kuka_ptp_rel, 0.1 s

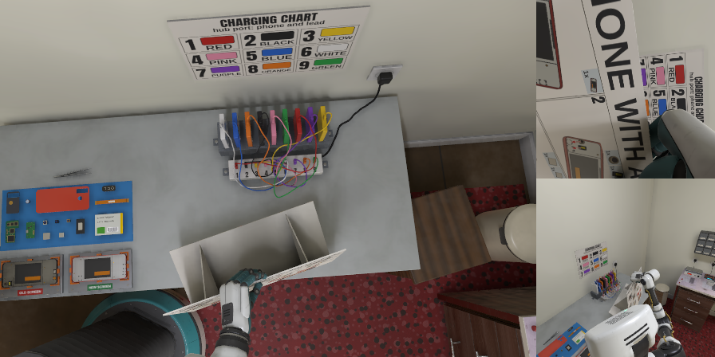R joints 49 33 111 44 -94 -47, 583 -343 1148, 58 -34 -74, 59 80 10, 0, tips 15 38 124, 21 51 125, 4 52 125, -12 54 122, -28 55 109. Torso joints 311. Base. Camera 668 -345 2091, 15 8 -99, 43 -90 -1

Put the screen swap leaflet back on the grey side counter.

PTP_REL {A1 1.04, A2 -6.88, A3 0.18, A4 -10.00, A5 -2.61, A6 -0.32}
